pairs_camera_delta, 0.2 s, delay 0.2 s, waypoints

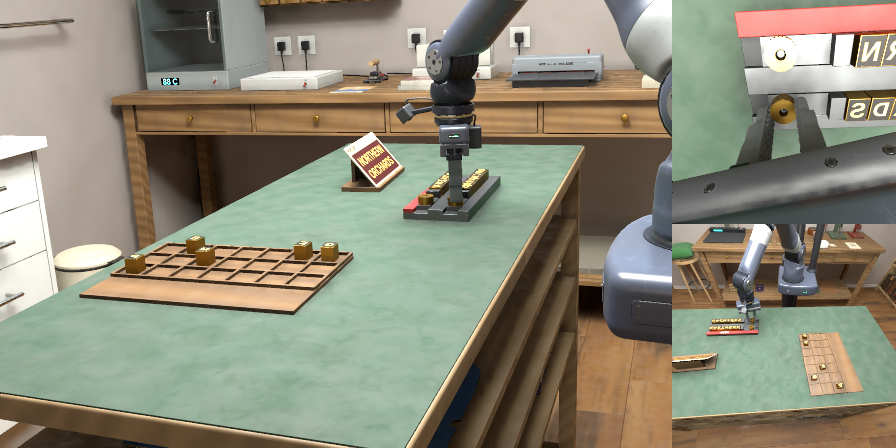R 204 -53 1437, 7 96 25, 13 -26 96, 24. Base. Camera 1243, -6 -96 -26

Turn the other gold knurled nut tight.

position x=+0 y=+1 z=+0 rotation rx=+0.2 ry=-4.4 rz=-0.9 grip=-5 | base forward=+0 left=+0 turn_left=+0.0
